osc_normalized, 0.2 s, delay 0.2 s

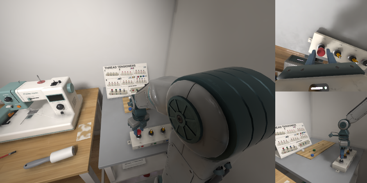R 363 32 100, 0 0 -100, 41 -91 0, 36. Base. Camera 9 128 633, 79 -20 -57, -25 -97 0

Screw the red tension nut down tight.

[0.001, 0.002, 0.000, 0.000, -0.001, 0.657, 0.34, 0.000, 0.000, 0.000]
